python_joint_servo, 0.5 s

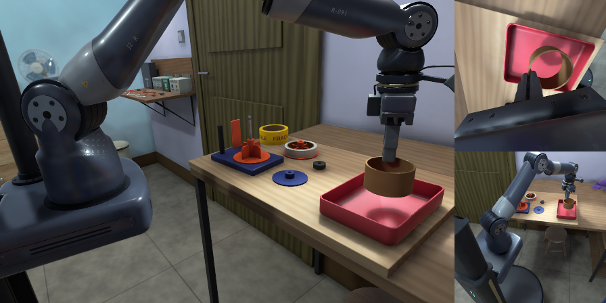R joints 27 57 51 0 72 -157, 597 -270 920, 0 0 -100, -76 -64 0, 4. Torso joints 500. Base. Camera 118 -603 1134, 37 86 -34, 90 -42 -8
arm.servo_j([0.467, 1.000, 0.887, 0.003, 1.255, -2.739])
arm.gripper.move(0.004)
torso.move(0.500)
base.move(0.000, 0.000, 0.000)

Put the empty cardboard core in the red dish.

arm.servo_j([0.467, 1.057, 0.913, 0.003, 1.171, -2.739])
arm.gripper.move(0.005)
